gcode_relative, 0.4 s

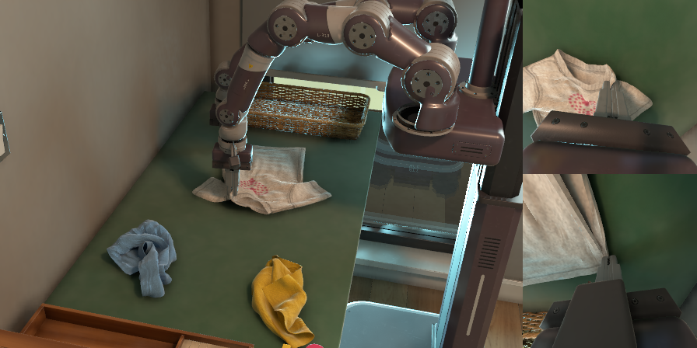R 594 -144 796, 1 0 -100, 99 14 1, 2. L 498 134 831, 0 0 -100, 99 14 0, 3. Base. Camera 116 1473 1744, 19 -83 -53, -97 -24 2

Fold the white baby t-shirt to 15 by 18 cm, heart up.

T1 G91 G1 X-1.5 Y0.6 Z4.1 A0.0 B0.0 C0.0 S3.7
T2 G91 G1 X0.8 Y0.0 Z2.1 A0.0 B0.0 C0.0 S0.7
